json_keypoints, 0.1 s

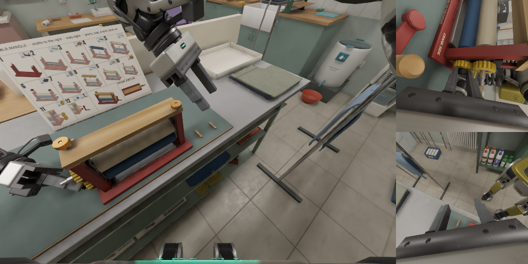R 386 -20 1120, -19 -62 -76, -95 30 0, 56. L 245 302 949, -13 -91 -39, -39 -31 87, 21. Base. Head 0 50. Camera 115 1 1314, 64 0 -77, 0 -100 0
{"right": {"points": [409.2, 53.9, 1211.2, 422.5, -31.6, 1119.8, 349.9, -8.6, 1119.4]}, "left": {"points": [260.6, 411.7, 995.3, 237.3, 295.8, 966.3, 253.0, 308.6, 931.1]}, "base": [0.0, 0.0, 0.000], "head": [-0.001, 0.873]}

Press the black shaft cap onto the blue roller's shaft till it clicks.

{"right": {"points": [410.6, 52.5, 1210.6, 423.8, -32.9, 1119.0, 351.2, -9.9, 1118.8]}, "left": {"points": [266.7, 403.3, 995.7, 248.9, 290.2, 958.3, 256.7, 296.5, 941.0]}, "base": [-0.1, 0.1, 0.000]}
